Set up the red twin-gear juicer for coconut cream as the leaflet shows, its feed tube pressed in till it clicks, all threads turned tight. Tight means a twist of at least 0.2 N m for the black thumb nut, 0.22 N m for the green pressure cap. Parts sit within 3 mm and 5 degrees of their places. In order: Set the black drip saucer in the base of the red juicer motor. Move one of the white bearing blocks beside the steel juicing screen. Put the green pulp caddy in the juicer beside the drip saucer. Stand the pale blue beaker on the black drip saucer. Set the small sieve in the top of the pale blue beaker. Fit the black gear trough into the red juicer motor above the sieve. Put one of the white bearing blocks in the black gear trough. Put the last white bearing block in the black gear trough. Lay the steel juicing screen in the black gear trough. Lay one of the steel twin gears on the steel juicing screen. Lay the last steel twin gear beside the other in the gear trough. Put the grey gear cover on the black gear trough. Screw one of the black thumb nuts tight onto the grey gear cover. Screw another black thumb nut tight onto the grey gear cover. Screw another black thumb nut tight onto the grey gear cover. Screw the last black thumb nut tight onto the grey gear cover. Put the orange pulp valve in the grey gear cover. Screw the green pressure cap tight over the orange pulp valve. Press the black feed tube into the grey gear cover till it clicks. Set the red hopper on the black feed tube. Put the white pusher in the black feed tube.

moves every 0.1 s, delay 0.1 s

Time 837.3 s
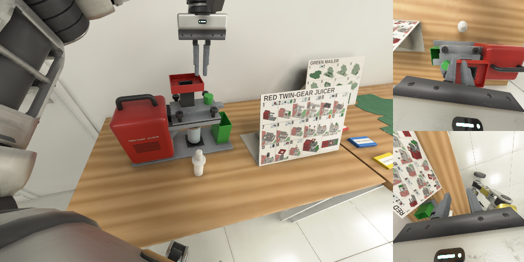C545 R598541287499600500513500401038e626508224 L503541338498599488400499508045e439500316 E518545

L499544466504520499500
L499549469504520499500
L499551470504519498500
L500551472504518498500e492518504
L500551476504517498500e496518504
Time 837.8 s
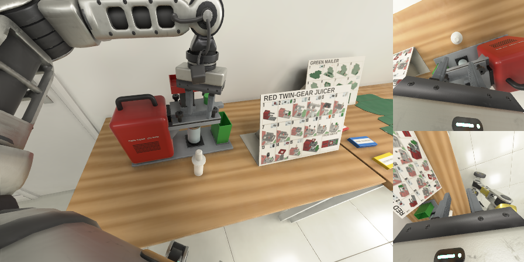C545 R598541287499600500513500401038e626508223 L503567321498600497409499542046e432510318 E518545

L500546483503513498500e498518504
L500537491501507499500
L500524497500503499500
hold
L500502500
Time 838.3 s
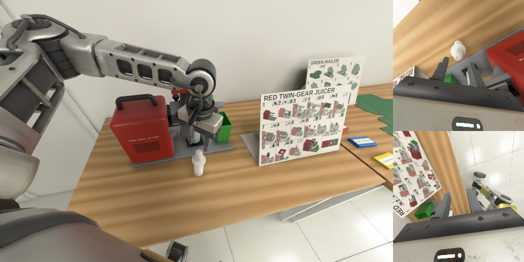C545 R598541287499600500513500401038e626508223 L503584316500600500416500554046e431517319 E518545

hold
hold
hold
L500507500
L500515501
L500520500
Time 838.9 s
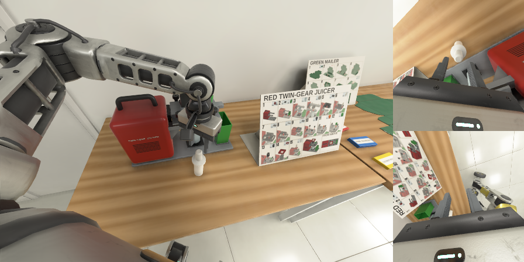C545 R598541287500600500513500401038e626508223 L503588316500600500416500554046e432518320 E518545

L500521500
L500521500
L500520500
L500514500
L500507500
